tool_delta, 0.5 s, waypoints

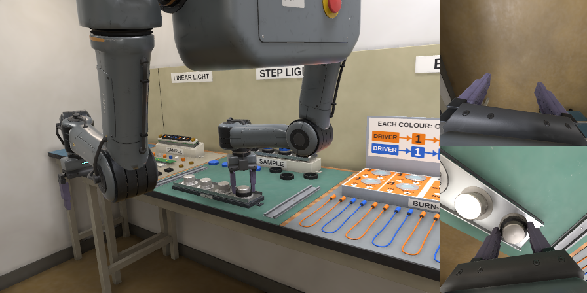R 56 403 1149, 0 100 1, 100 0 9, 57. L -384 318 894, 0 100 0, -78 0 -63, 94. Base. Camera 450, -1 21 98, 100 6 0

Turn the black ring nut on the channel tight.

R500501500500500500515 L500501500 B500500500
